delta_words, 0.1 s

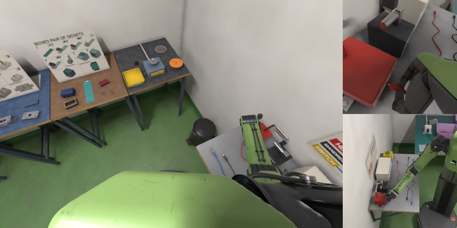R 472 789 253, 13 95 30, 43 21 -88, 1, tips 18 34 106, 19 56 108, 6 45 63, -10 43 56. Base. Camera 823, 0 87 49, 100 0 0

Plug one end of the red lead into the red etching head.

R right 6 up 1 away 4 tipaway 0 close 1t502518490i504482488m500500500r500499500
